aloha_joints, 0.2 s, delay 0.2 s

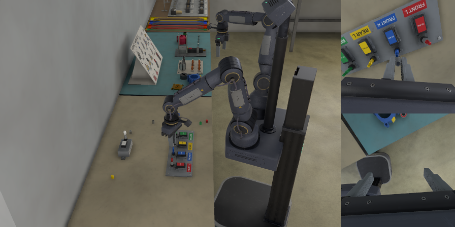R joints -12 3 -27 89 -18 83 -14, 377 -389 246, 0 0 -100, 0 -100 0, 110. L joints 2 9 -25 110 -18 54 157, 356 391 95, 0 0 -100, 11 99 0, 12. Torso joints 497. Base. Camera -231 1576 1177, 37 -74 -57, -90 -43 -3
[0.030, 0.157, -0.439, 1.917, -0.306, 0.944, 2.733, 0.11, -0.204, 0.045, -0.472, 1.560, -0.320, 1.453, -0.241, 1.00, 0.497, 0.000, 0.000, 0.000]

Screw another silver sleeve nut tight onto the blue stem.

[0.018, 0.156, -0.448, 1.934, -0.311, 0.931, 2.833, 0.08, -0.204, 0.046, -0.472, 1.560, -0.320, 1.452, -0.241, 1.00, 0.497, 0.000, 0.000, 0.000]
